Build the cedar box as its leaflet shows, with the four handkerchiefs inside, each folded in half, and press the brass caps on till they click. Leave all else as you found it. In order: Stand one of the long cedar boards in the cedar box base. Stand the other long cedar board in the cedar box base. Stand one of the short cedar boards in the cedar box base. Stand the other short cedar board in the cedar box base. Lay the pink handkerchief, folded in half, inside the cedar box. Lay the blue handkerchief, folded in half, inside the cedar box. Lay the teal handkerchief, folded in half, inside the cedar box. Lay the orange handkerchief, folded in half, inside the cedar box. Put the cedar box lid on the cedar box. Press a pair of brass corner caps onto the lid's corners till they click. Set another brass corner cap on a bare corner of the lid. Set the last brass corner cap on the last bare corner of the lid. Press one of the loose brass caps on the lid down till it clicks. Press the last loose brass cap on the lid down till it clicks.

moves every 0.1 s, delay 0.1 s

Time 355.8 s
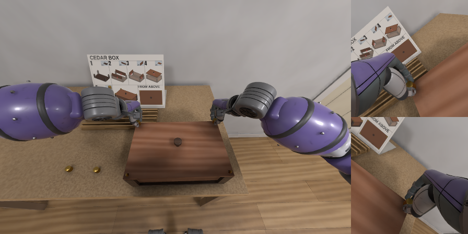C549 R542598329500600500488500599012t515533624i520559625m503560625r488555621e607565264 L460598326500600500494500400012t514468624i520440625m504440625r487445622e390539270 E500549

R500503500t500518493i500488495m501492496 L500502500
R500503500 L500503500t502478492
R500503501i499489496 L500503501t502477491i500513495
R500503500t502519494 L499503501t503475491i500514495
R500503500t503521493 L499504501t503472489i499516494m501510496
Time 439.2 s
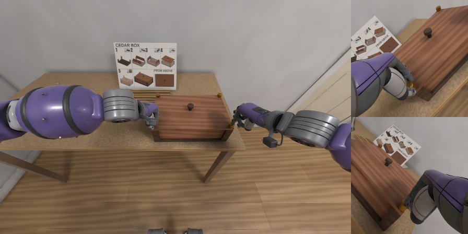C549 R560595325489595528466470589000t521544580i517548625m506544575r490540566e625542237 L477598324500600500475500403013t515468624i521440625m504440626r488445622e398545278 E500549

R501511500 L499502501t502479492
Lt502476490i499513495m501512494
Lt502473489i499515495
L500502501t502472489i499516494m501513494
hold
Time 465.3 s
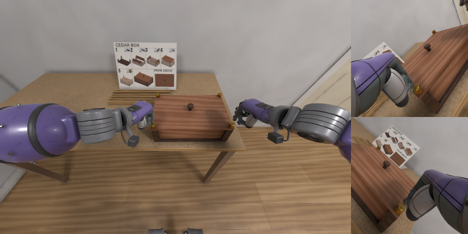C549 R560590324490596527466471590000t528545580i517551625m506543574r490540566e626539236 L475593323512596527460529413000t521456580i517452625m506456575r490460567e388546265 E500549

Rt498498500i498498499
Rt498499500i499498499 L500501500
Rt498500500
Rt498500500i499498499
Rt497501500i499500500
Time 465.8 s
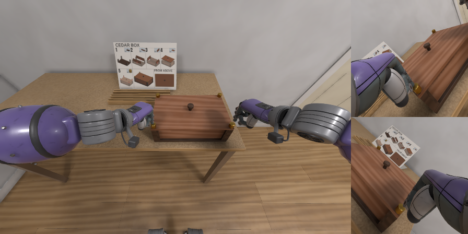C549 R560590324490596527466471590000t525543580i517548624m506543574r490540566e626539236 L475594323512596527460529413000t521456580i517452625m506456575r490460567e388546265 E500549

L500501500
Rt498501500 L500502500
Rt498500500i500499500 L500503500
Ri500498500 L500504500
Ri500499500 L500504500
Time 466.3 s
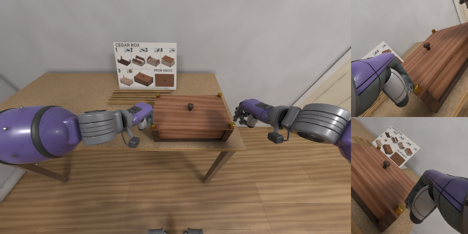C549 R560590324490596527466471590000t521544580i517548625m506543574r490540566e626539236 L475595323512596527460529413000t521456580i517452625m506456575r490460567e388547265 E500549

L500505500
L500507500i500501500
L500509500
hold
L500510499
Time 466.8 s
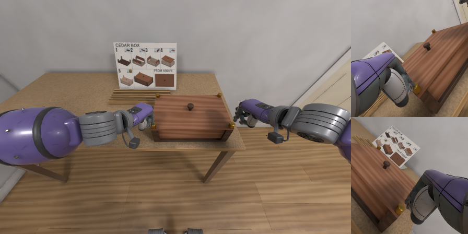C549 R560590324490596527466471590000t521544580i517548625m506543574r490540566e626540236 L475595323512595528460530413000t521456580i517451625m506456575r490460567e388547265 E500549

hold
hold
L499511500
Li500502499
L499512499
L499513499i501503499
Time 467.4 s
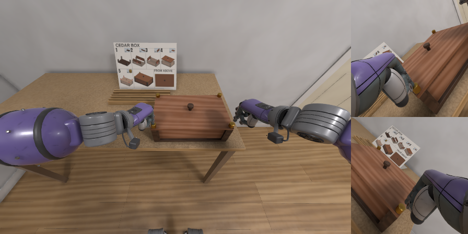C549 R560590324490596527466471590000t521544580i517548625m506543574r490540566e626540236 L475595324512595529460531414000t521456580i517451625m506456575r490460567e388548265 E500549

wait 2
L500514500
L500515499
L499516499i500503499
hold
L499517499
hold
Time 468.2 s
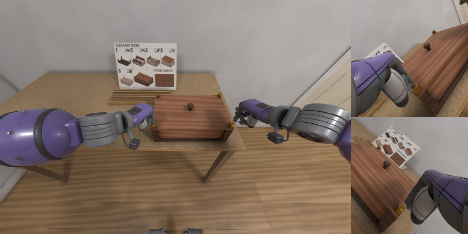C549 R560590324490596527466471590000t521544580i517548625m506543574r490540566e626540236 L475595324513595529460532414000t521456580i517452625m506456575r490460567e388548265 E500549

Li500502499
hold
Li500501500
L500516499
hold
L500518499
Li499500500
L500519499
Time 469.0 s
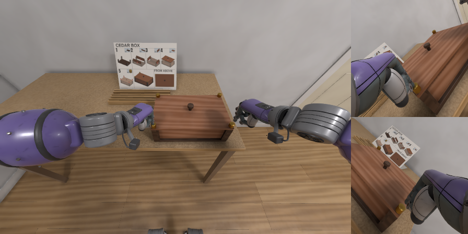C549 R561590324490596527466471590000t521544580i517548625m506543574r490540566e626540237 L475595324513595529461532414000t521456580i517453624m506456575r490460567e388548265 E500549

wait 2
L500517500
R500502502 L500514500
R500504502 L500509500
R500505501 L500505499
R500505501 L500500500
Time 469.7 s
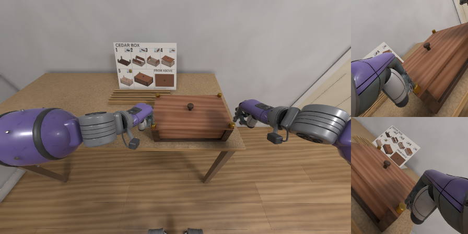C549 R560591324490596527466471590000t521544580i517548625m506543574r490540566e626540236 L475595323512595528460530413000t521456580i517452625m506456575r490460567e388548265 E500549

R500505500 L500495500i500501500
R500505500 L501490500
R500504500 L500488499500500500500
R500504500 L500490500i500499500e499490502
R500503500 L500493500e499493501
